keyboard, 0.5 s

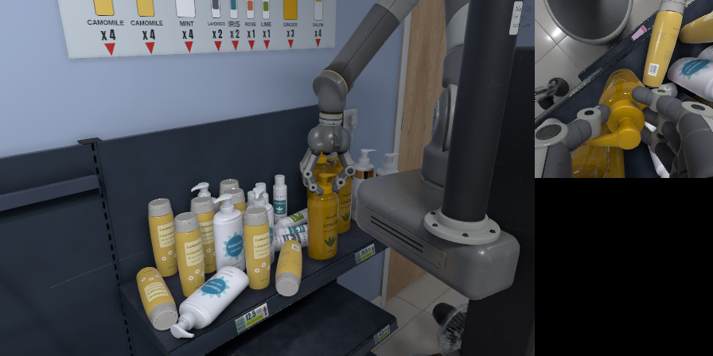R 152 377 993, -5 100 0, -100 -5 0, 41, tips 0 -30 175, 30 18 175, 0 34 178, -30 29 178. Base. Camera 601, -1 33 94, 100 3 0

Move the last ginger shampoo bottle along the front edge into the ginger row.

> r18 x15 thumb 0 6 -3 index 0 -4 -1 middle 0 -4 -1 ring 0 -4 -1
